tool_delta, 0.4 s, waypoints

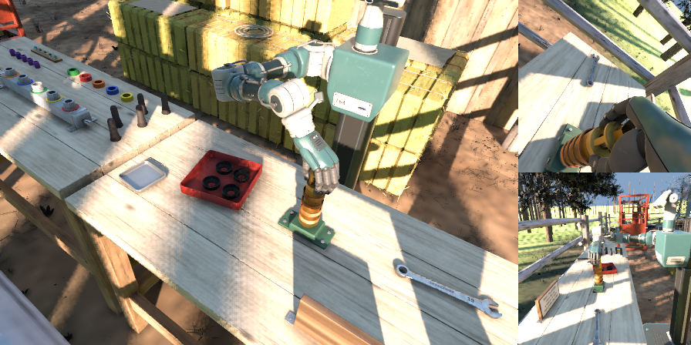R 173 551 617, 0 100 0, 74 0 -67, 40, tips 15 20 124, 21 74 125, 4 75 125, -12 69 122, -28 71 110. Base. Camera 731, 3 65 76, 100 -5 0

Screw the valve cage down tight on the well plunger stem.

R499502500500500591485t501516497i499490498m500494499r500500500l500501500 B500500500
